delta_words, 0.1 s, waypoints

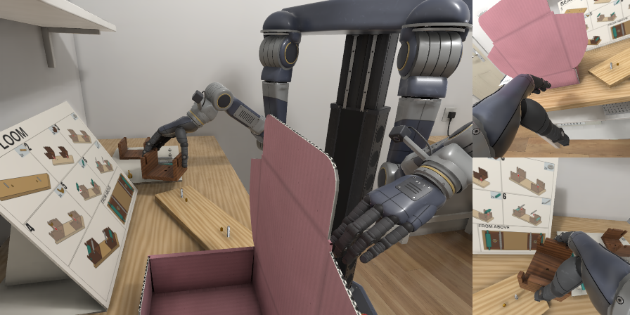R -189 288 749, -14 90 -42, -98 -7 19, 96, tips 14 -9 123, 22 109 122, 4 104 126, -12 112 119, -28 106 101. L 209 284 395, -35 93 10, 82 25 52, 96, tips 15 12 123, 21 -106 124, 4 -106 125, -13 -107 122, -28 -104 102. Base. Camera 391, 1 34 94, 100 -3 0

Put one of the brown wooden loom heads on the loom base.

R right 33 down 1 near 42 ccw 12 close 12t497517502i499484504m501485501r501493502l500499501 L right 0 tipaway 0 B500500500
